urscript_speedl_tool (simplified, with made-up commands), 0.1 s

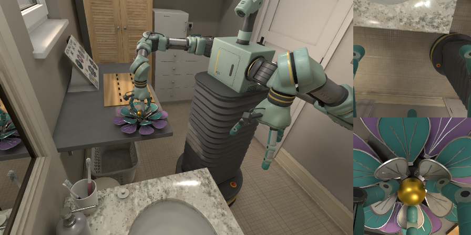R -138 566 834, 0 100 1, -31 -1 95, 45, tips 0 -30 146, 27 15 147, -26 15 147. L 280 369 415, 0 100 0, -79 0 61, 142, tips 0 82 147, 71 -41 147, -71 -41 147. Base. Camera 645, 5 58 81, 100 -9 0

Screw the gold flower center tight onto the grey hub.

right: speedl(in_tool([0.001, 0.002, -0.003, 0.03, 0.00, -1.94]), a=5)
right: rq_move(175)
right: set_thumb([0.000, 0.000, 0.000])
right: set_index([0.000, 0.000, 0.000])
right: set_middle([0.000, 0.000, 0.000])
left: speedl(in_tool([0.000, 0.000, 0.000, 0.00, 0.00, 0.00]), a=5)
left: rq_move(0)
left: set_thumb([0.000, 0.000, 0.000])
left: set_index([0.000, 0.000, 0.000])
left: set_middle([0.000, 0.000, 0.000])
set_base([0.000, 0.000, 0.00])
